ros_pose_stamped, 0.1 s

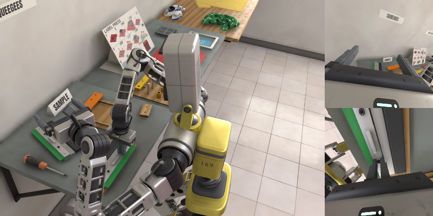R 291 42 895, 0 1 -100, 99 -17 0, 10. L 398 259 1258, 86 -50 -7, -50 -87 2, 110. Base. Camera -77 853 1861, 19 -75 -63, -96 -29 5
right_pose: {position: {x: 0.2914, y: 0.0424, z: 0.8952}, orientation: {x: -0.765, y: -0.644, z: -0.002, w: 0.005}}
right_gripper: {position: 0.0097}
left_pose: {position: {x: 0.3985, y: 0.2587, z: 1.2576}, orientation: {x: 0.708, y: -0.182, z: 0.657, w: 0.183}}
left_gripper: {position: 0.1100}
base: {forward: 0.0000, left: 0.0000, turn_left: 0.000}

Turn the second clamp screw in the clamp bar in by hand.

right_pose: {position: {x: 0.2916, y: 0.0416, z: 0.8952}, orientation: {x: -0.894, y: -0.448, z: -0.001, w: 0.000}}
right_gripper: {position: 0.0000}
left_pose: {position: {x: 0.3984, y: 0.2588, z: 1.2577}, orientation: {x: 0.708, y: -0.182, z: 0.657, w: 0.183}}
base: {forward: -0.0001, left: 0.0000, turn_left: 0.000}
